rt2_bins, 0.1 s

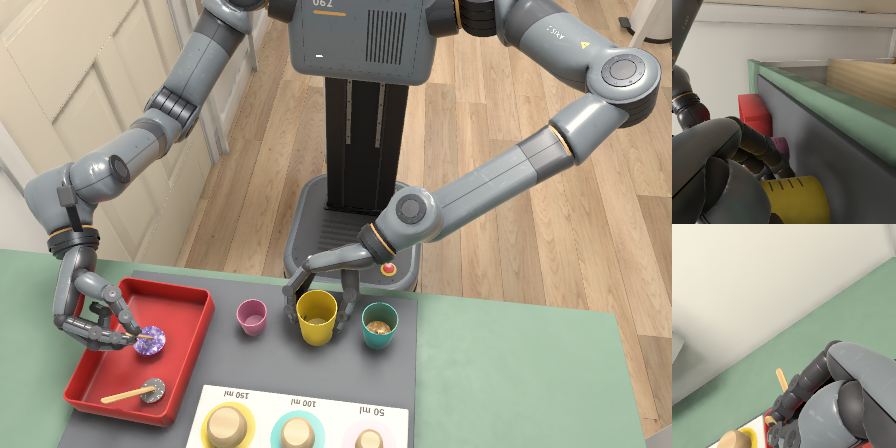R 729 -227 125, 26 88 -39, 90 -37 -22, 0, tips 17 40 123, 24 52 125, 6 51 124, -14 43 56. L 622 10 42, 76 -13 -63, 17 99 0, 44, tips 16 -14 124, 26 -73 125, 6 -75 124, -15 -74 120. Camera 976 98 752, -60 -10 -79, -17 99 0

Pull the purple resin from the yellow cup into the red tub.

0 128 128 127 128 128 127 255 128 128 128 128 128 128 128 128 128 128 128 128 128 128 128 128 128 128 179 128 128 128 128 128 128 128 128 128 128 128 128
